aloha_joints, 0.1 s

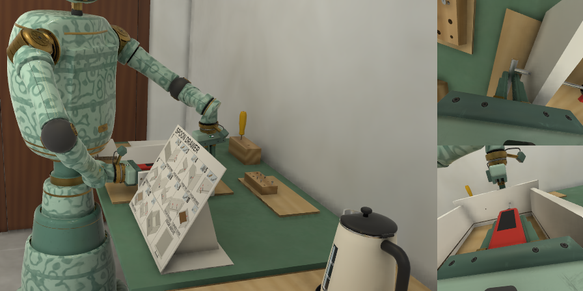R joints 53 31 -122 101 -57 -73 -30, 372 -16 80, 72 70 -2, 70 -72 0, 42. L joints 59 20 -67 81 90 -120 -132, 502 138 88, 3 14 -99, -71 -69 -12, 11. Torso joints 389. Base. Camera 1033 -1454 644, -29 92 -28, 95 32 7
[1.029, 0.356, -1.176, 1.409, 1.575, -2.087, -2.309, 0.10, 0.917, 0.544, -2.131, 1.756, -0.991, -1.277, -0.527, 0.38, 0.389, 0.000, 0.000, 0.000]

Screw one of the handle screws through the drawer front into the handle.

[1.029, 0.357, -1.175, 1.410, 1.579, -2.088, -2.310, 0.00, 0.917, 0.545, -2.131, 1.757, -0.991, -1.277, -0.527, 0.29, 0.389, 0.000, 0.000, 0.000]
